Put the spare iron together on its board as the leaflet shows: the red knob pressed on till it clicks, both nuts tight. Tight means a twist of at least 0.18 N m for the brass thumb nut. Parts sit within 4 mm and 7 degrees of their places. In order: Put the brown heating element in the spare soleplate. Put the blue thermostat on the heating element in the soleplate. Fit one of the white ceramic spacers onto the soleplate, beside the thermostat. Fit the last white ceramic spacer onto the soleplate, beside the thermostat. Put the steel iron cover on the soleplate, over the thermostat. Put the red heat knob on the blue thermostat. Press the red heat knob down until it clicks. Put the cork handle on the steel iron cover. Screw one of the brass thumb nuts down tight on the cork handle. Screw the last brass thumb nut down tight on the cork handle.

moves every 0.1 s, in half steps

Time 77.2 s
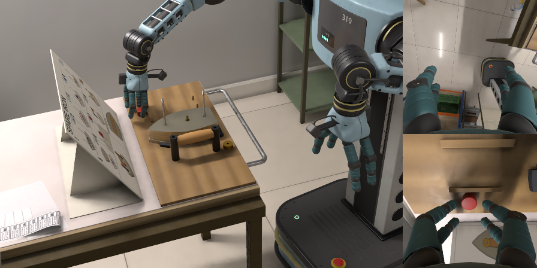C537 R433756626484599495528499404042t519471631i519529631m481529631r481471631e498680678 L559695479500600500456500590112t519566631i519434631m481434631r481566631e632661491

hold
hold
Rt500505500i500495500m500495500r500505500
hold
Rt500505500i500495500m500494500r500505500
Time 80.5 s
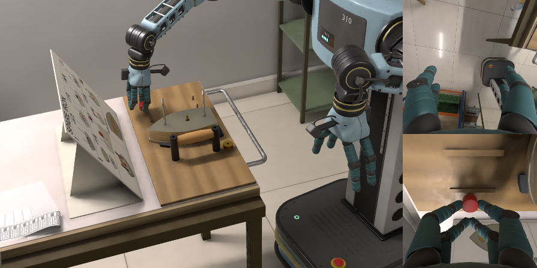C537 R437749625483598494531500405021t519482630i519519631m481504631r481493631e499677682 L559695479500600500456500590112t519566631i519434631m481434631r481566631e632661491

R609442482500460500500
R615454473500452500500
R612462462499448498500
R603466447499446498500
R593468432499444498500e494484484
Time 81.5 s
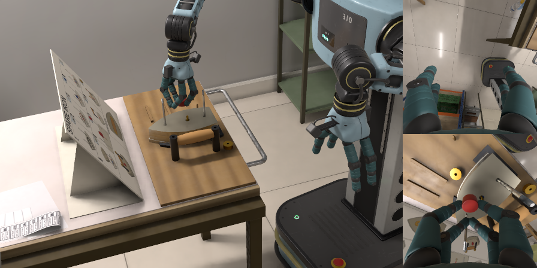C537 R469736602490599486580500440021t519482630i519519631m481504631r481493631e499671682 L559695479500600500456500590112t519566631i519434631m481434631r481566631e632661491

R524522457
R514524479498494499500
hold
hold
R502502501
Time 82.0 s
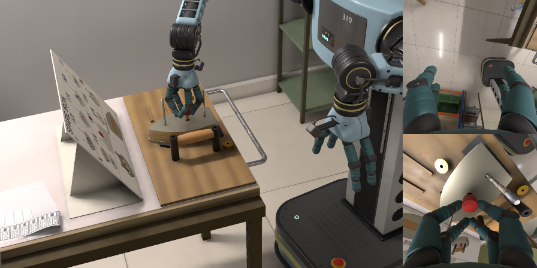C537 R472739597491599485583499445021t519482630i519519631m481504631r481493631e498672678 L559695479500600500456500590112t519566631i519434631m481434631r481566631e632661491

hold
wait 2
R499506502
R499514502499500498500
R499520502
R501522502
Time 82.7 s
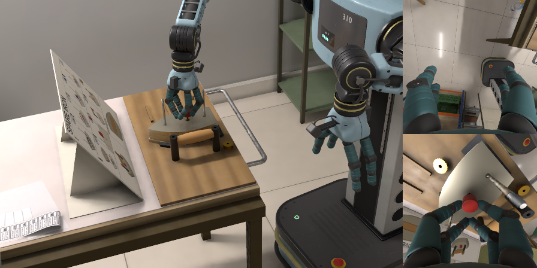C537 R472741596492599485583498445021t519482630i519519631m481504631r481493631e498673677 L559695479500600500456500590112t519566631i519434631m481434631r481566631e632661491

R501520502
R501518502t500507498i500487495m500487493r500513494
R501512502t500502499i500495498m500496498r500504498
Rt500499500i500501500m500501500r500499500
Rt500497500i500503500m500503500r500497500
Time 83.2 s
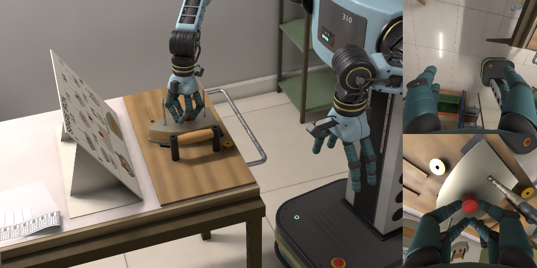C537 R472744596493599485583498445024t519481630i519520631m481505632r481492631e497674677 L559695479500600500456500590112t519566631i519434631m481434631r481566631e632661491

Rt500495500i500505500m500505500r500495500
Rt500490501i500509500m500519500r500484500
Rt500493501i500505500
Rt500499501i500500499
Rt500503500i500498500m500506499
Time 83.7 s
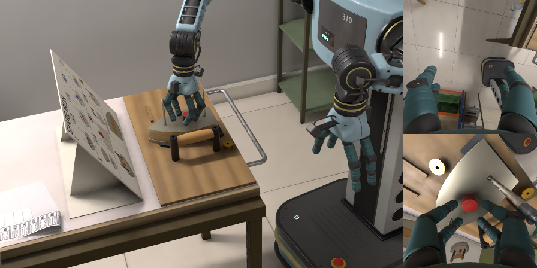C537 R472744596493599485583498445039t519472631i519527631m481523632r481477632e497675677 L559695479500600500456500590112t519566631i519434631m481434631r481566631e632661491

Ri500498500
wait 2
R501488502
R501478502501500502500t500506500i500494500m500494500r500507500
R502470501501500504500t500512500i500488500m500488500r500511500
R502468501r500506500
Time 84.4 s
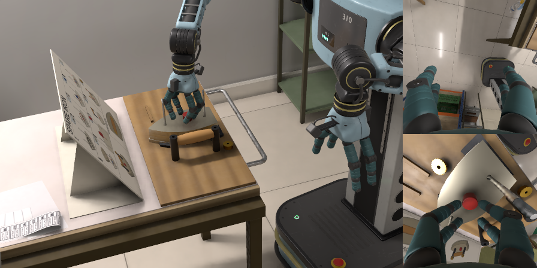C537 R472742596492599485583498445025t519480631i519521631m481520631r481481632e497674677 L559695479500600500456500590112t519566631i519434631m481434631r481566631e632661491

R502476501t500501500i500499500m500495500r500506500
Rt500502499i500497499m500498499r500504499
R501494502t500507498i500491497m500492497r500511497
Rt500505500i500495500m500495500r500505500
Rt500504501i500496501m500497501r500504501
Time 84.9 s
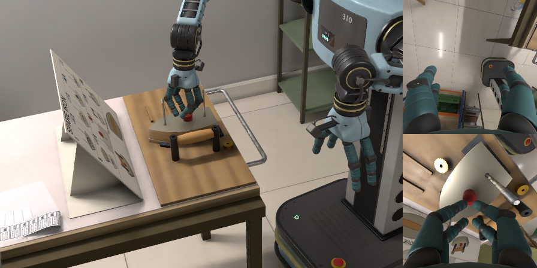C537 R472739596491598485583499445006t519489630i519512630m481510630r481491630e498673678 L559695479500600500456500590112t519566631i519434631m481434631r481566631e632661491

Rt500503501i500498501m500498501r500503501
Rt500505500i500496500m500497500r500504500
Rt500506500i500495500m500496500r500504500
Ri500495500m500496500r500503500
Ri500496500m500496500
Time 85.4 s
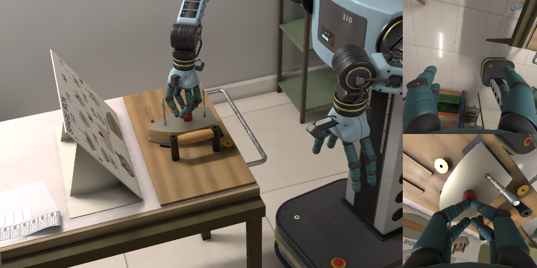C537 R472739596491598485583499445000t519494632i519508631m481508631r481494631e498673678 L559695479500600500456500590112t519566631i519434631m481434631r481566631e632661491

R501504502t500505498i500494498m500494498r500507497
R501510502m500495498
R501514502t500504498i500495498r500506498
R501516502r500506498
R502520501t500505498i500492497m500493497r500508497
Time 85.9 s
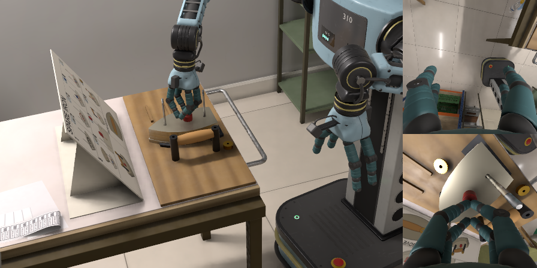C537 R472740596491598485583500445000t519495631i519507631m481507631r481494632e498673678 L559695479500600500456500590112t519566631i519434631m481434631r481566631e632661491

R499524502t500509496i500486494m500487494r500514493
R499530502500500500500t500511494i500483491m500483491r500518490e499504496
R499532502
R500532500t500511495
Rr500517491
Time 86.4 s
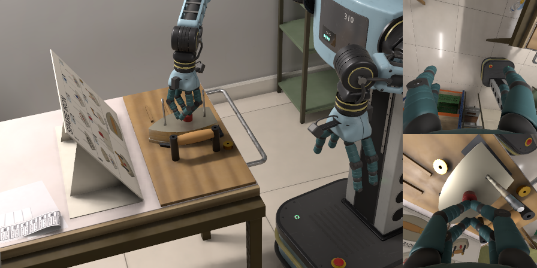C537 R472740596491599486583500445000t519496630i519507630m481506631r481496631e497673677 L560695479500600500456500590112t519566631i519434631m481434631r481566631e631661491

R499530502
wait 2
R499512502t500507497i500487494m500487493r500513493
R499492502498498501500t500494500i500501499m500502498r500498498
R501462496498492501500t500478501i500518501m500519500r500480500
R505432489498480501500t500474501i500524501m500524500r500474500
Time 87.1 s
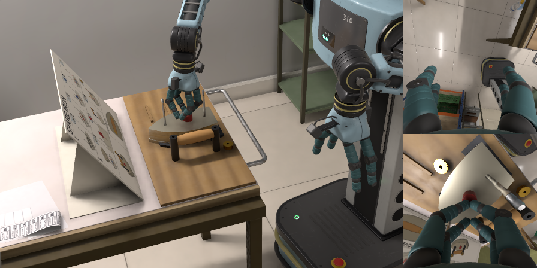C537 R472740596491599486584500446005t519489630i519510630m481510630r481491631e497672677 L559695479500600500456500590112t519566631i519434631m481434631r481566631e631661491

R512418478500448500500t500479501i500521501
R517428469504416499500t500490500
R516452465509388498500t500497500m500505500
R512472462509374498500
R512486464508368500500
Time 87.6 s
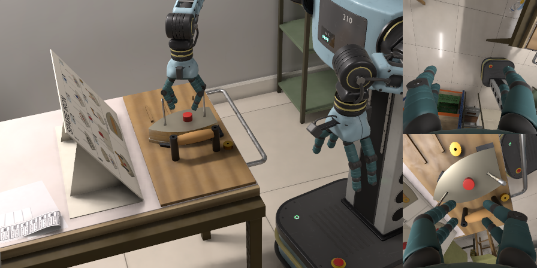C537 R474728591499599487600500493046t519469631i519531631m481531631r481469631e497669672 L559695479500600500456500590112t519566631i519434631m481434631r481566631e632661491

R513494466508368502500e495502443
R515498467507366504500e496498437
R515500469507366506500
R515502469506366508500
R515504467506366510500
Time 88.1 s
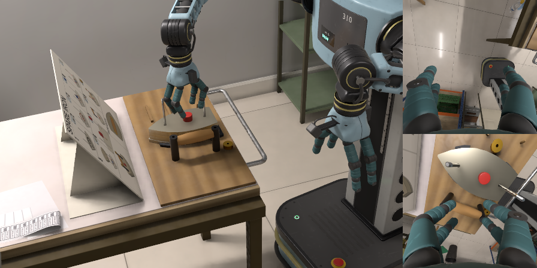C537 R476728585505600494576500565046t519469631i519531631m481531631r481469631e496669661 L559695479500600500456500590112t519566631i519434631m481434631r481566631e632661491

R515506467504366509500
R516508465502368509500
R515510467502378509500
R517514467500392508500
R514522473498420508500
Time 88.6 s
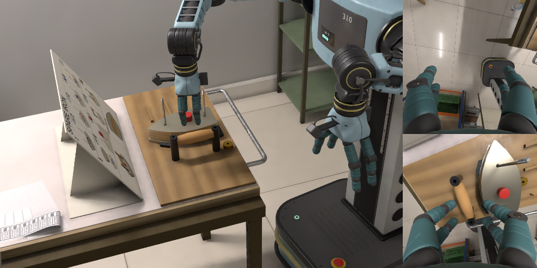C537 R479729578502600500501500600046t519469631i519531631m481531631r481469631e496670652 L559695479500600500456500590112t519566631i519434631m481434631r481566631e632661491

R510526480499448504500
R507522488
R503514495
hold
hold
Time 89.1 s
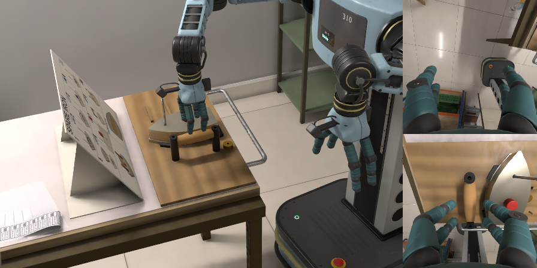C537 R480733574500600500472500596046t519469631i519531631m481531631r481469631e497672649 L559695479500600500456500590112t519566631i519434631m481434631r481566631e632661491

hold
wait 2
R501516502498500499500
R501534502
R501550504
R501558504
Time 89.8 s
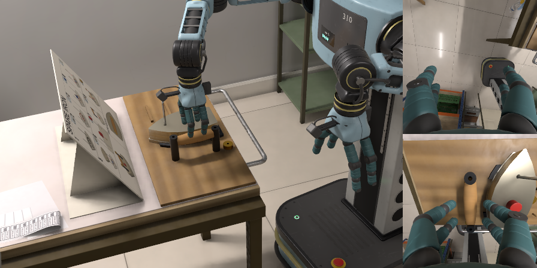C537 R480736574500600500472500596046t519469631i519531631m481531631r481469631e497674649 L559695479500600500456500590112t519566631i519434631m481434631r481566631e632661491

R501552504
R501542502
hold
R499512502
hold
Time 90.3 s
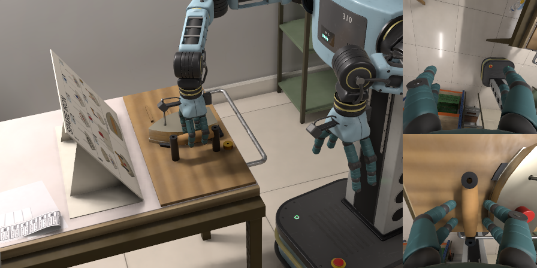C537 R480744574500600500472501596046t519469631i519531631m481531631r481469631e497677649 L559695479500600500456500590112t519566631i519434631m481434631r481566631e632661491

R501502502t500505500i500495500m500495500r500505500
hold
Rt500505500i500495500m500495500r500505500
Rt500505500i500495500m500495500r500505500
Rt500505500i500495500m500495500r500505500
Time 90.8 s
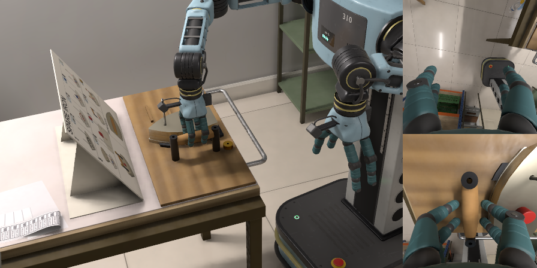C537 R480745574500600499472501596035t519475631i519526631m481526631r481474631e497678649 L559695479500600500456500590112t519566631i519434631m481434631r481566631e632661491

Rt500505500i500495500m500495500r500505500
Rt500505500i500495500m500495500r500505500
Rt499500500i500499500m500499500r500505500
Rt500503499i500495499m500495499r500505499
Rt500508497i500487496m500487496r500512496
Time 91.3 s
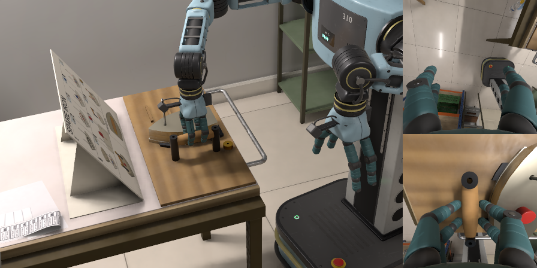C537 R480745574500600499472501596029t518478631i519523631m481523631r481478632e497678649 L559695479500600500456500590112t519566631i519434631m481434631r481566631e632661491

Rt500513495i500480492m500480492r500519492
Rt500513495i500480492m500480492r500519492
Rt500512496
Ri500481493
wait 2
R501478502
R501454504
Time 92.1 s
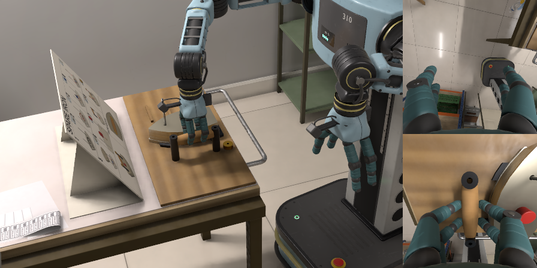C537 R480744574500600500472501596025t519480630i519521631m481521631r481480631e497678649 L559695479500600500456500590112t519566631i519434631m481434631r481566631e632661491

R497418510
R494388521
R489372542
R482366566e500436556
R476372589502500501500e501442573
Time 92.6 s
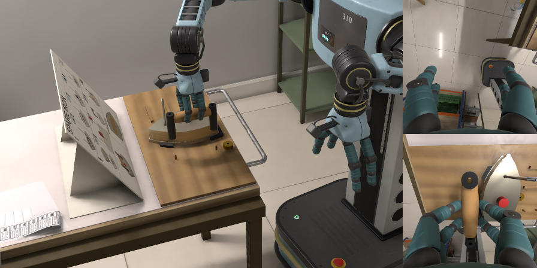C537 R479726579500600499472501596025t519480630i519521631m481521631r481480631e496669654 L559695479500600500456500590112t519566631i519434631m481434631r481566631e632661491

R471380602e505446580
R472396604e507462581
R475418595
R480456573
R487488550
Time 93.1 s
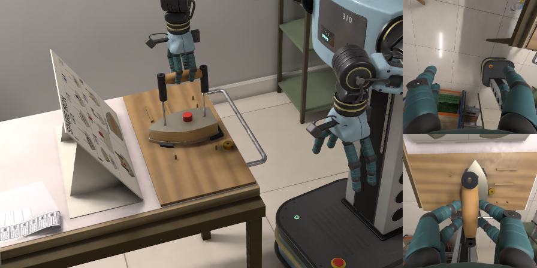C537 R474707596500600500472500596025t519480630i519521631m481521631r481480631e498662669 L559695479500600500456500590112t519566631i519434631m481434631r481566631e632661491

R492506529
hold
hold
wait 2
R501500502
hold
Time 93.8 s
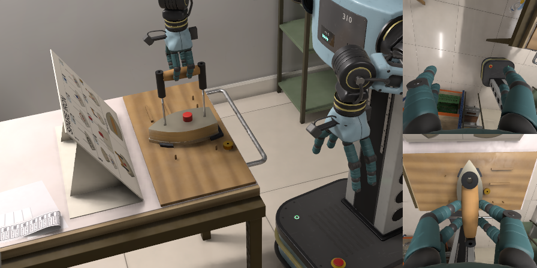C537 R473708600500600500472500596025t519480630i519521631m481521631r481480631e498663672 L559695479500600500456500590112t519566631i519434631m481434631r481566631e632661491

hold
hold
R501504502
R501510502
R501514502
R501516502
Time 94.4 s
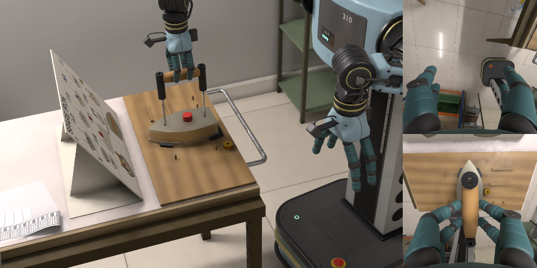C537 R473710600500600500472500596025t519480630i519521631m481521631r481480631e498663672 L559695479500600500456500590112t519566631i519434631m481434631r481566631e632661491

R501518502
R501516502
R501512502
hold
hold
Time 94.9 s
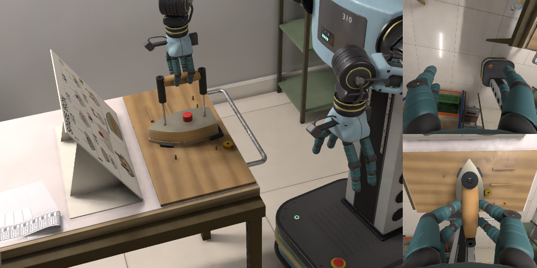C537 R473713600500600500472500596025t519480630i519521631m481521631r481480631e498664672 L559695479500600500456500590112t519566631i519434631m481434631r481566631e632661491

hold
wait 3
R501514502
R501530502
R501552502
R501566502
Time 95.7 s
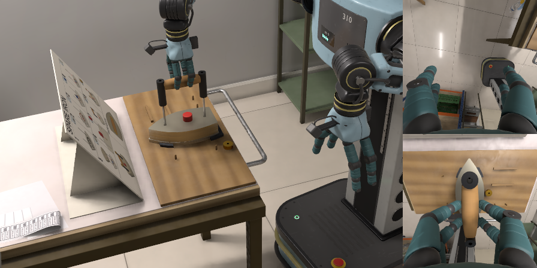C537 R473715600500600500472500596025t519480630i519521631m481521631r481480631e497666672 L559695479500600500456500590112t519566631i519434631m481434631r481566631e632661491

R501572502
R503572503
R503562503
R501550502
R501536502
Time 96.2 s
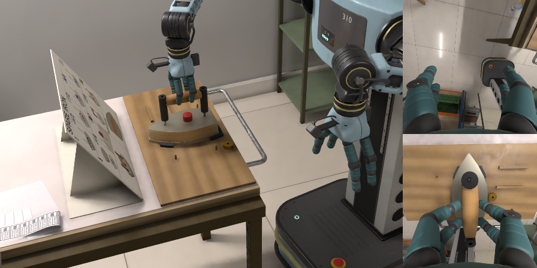C537 R473729600500600500472500596025t519480630i519521631m481521631r481480631e497671673 L559695479500600500456500590112t519566631i519434631m481434631r481566631e632661491

R501526502t500508498i500485495m500485495r500514495
R501516502t500503500i500495499m500495499r500505499
Rt500499500i500501500m500501500r500499500
Rt500497500i500503500m500503500r500497500
Rt500495500i500505500m500505500r500495500
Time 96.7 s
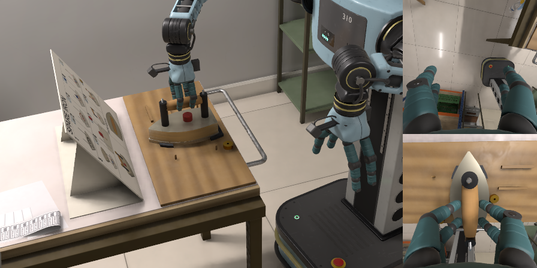C537 R473733600500600500472500596029t519478631i519523631m481523631r481477631e497672673 L559695479500600500456500590112t519566631i519434631m481434631r481566631e632661491

Rt500493500i500507500m500507500r500493500
Rt500495500i500505500m500505500
Rr500497500
hold
hold
R502480501
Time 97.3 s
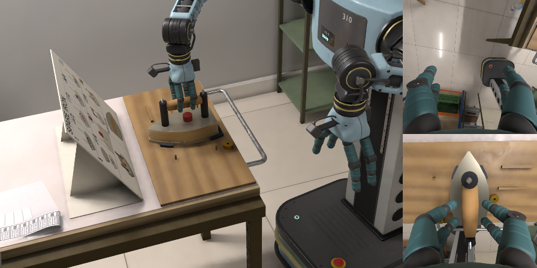C537 R473733600500600500472500596042t519471631i519529631m481529631r481471631e497672673 L559695479500600500456500590112t519566631i519434631m481434631r481566631e632661491

R502462499
R510442484498496501500
R521438468498494501500i500499500m500499500r500501500
R536462443500486500500t500504500i500493499m500493499r500507499e497480449
R551498425500480500500t500500501i500499500m500499500r500501500e496488431
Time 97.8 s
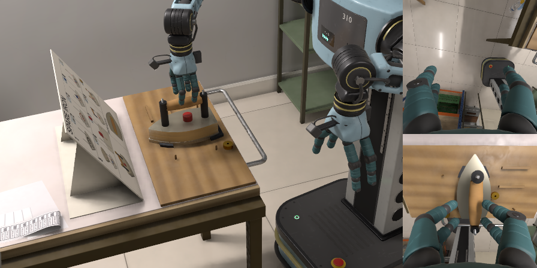C537 R475724596499600499469500595040t519472631i519528631m481528631r481473631e496669670 L559695479500600500456500590112t519566631i519434631m481434631r481566631e632661491

R570534415500472500500t500505499i500492498m500492498r500508498e496502422
R588558420500468500500t500499500i500502500m500502500r500498500e498518431
R606570444500464500500
R618574470498464499500i500504501
R620574493498468499500
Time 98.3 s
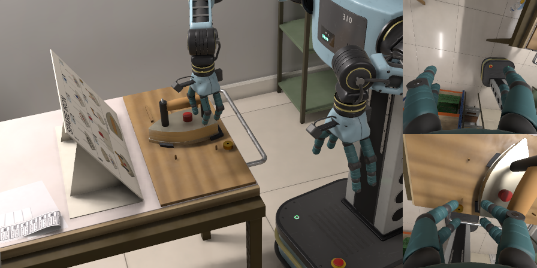C537 R491734582499600500451499587038t519472631i519527631m481527631r481474631e496671658 L559695479500600500456500590112t519566631i519434631m481434631r481566631e632661491

R608572506498474499500
R582566510
R556558509499490498500
R531540506
hold
